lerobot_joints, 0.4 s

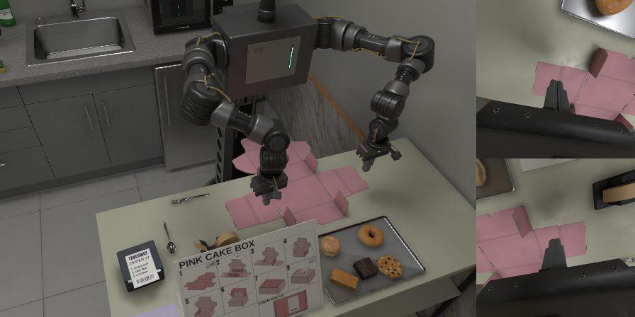R joints 104 23 -117 95 -67 11 -20, 551 -200 137, 0 0 -100, 1 -100 0, 0. L joints 104 26 -117 97 -68 10 -19, 544 215 139, 0 0 -100, 1 -100 0, 0. Torso joints 795. Base. Camera 1263 -662 1194, -63 31 -71, 39 92 5
{"right_j1.pos": 103.9, "right_j2.pos": 23.2, "right_j3.pos": -117.2, "right_j4.pos": 95.1, "right_j5.pos": -67.1, "right_j6.pos": 10.7, "right_j7.pos": -19.5, "right_grip.pos": 0, "left_j1.pos": 104.0, "left_j2.pos": 25.7, "left_j3.pos": -116.5, "left_j4.pos": 97.3, "left_j5.pos": -68.1, "left_j6.pos": 9.8, "left_j7.pos": -18.7, "left_grip.pos": 0, "t1.pos": 795.5, "forward.pos": 0.0, "left.pos": 0.0, "turn_left.pos": 0.0}

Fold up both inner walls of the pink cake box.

{"right_j1.pos": 106.1, "right_j2.pos": 28.0, "right_j3.pos": -119.4, "right_j4.pos": 98.3, "right_j5.pos": -66.7, "right_j6.pos": 11.1, "right_j7.pos": -21.6, "right_grip.pos": 0, "left_j1.pos": 105.0, "left_j2.pos": 29.6, "left_j3.pos": -117.0, "left_j4.pos": 99.6, "left_j5.pos": -68.6, "left_j6.pos": 9.6, "left_j7.pos": -20.6, "left_grip.pos": 5, "t1.pos": 794.7, "forward.pos": 0.0, "left.pos": 0.0, "turn_left.pos": 0.0}
